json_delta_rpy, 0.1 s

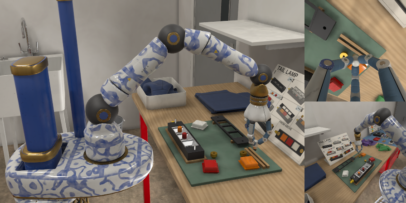R 606 31 88, 0 0 -100, 34 -94 0, 12, tips 0 -13 145, 13 8 145, -12 7 145. Base. Camera 243 -1056 676, -1 93 -36, 100 0 -3

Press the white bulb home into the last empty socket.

{"arm": {"position": {"x": -22.5, "y": 6.3, "z": 4.6}, "grip": 0.00}}
